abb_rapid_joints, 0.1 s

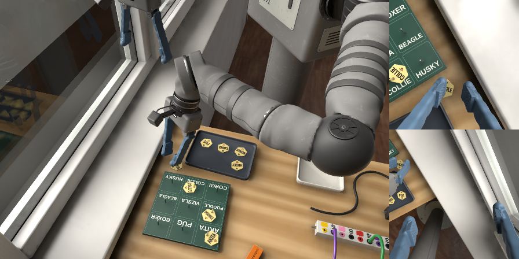R joints 145 -5 -145 93 -37 66 172, 491 0 1087, 0 0 -100, 54 -84 0, 124. L joints 76 47 -91 119 92 -103 -60, 503 196 879, 28 7 -96, 23 -97 -1, 26. Camera 642 687 1532, -26 -62 -74, -92 39 0
T_ROB_R: MoveAbsJ [144.9,-5.0,-145.1,93.3,-36.9,65.7,172.5], vmax, fine, tool0;
T_ROB_R: g_MoveTo 124.0;
T_ROB_L: MoveAbsJ [76.4,46.5,-90.5,118.9,91.8,-102.6,-60.5], vmax, fine, tool0;
T_ROB_L: g_MoveTo 26.0;

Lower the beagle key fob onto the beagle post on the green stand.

T_ROB_L: MoveAbsJ [77.1,46.4,-89.1,114.4,99.9,-101.5,-69.7], vmax, fine, tool0;
T_ROB_L: g_MoveTo 34.1;
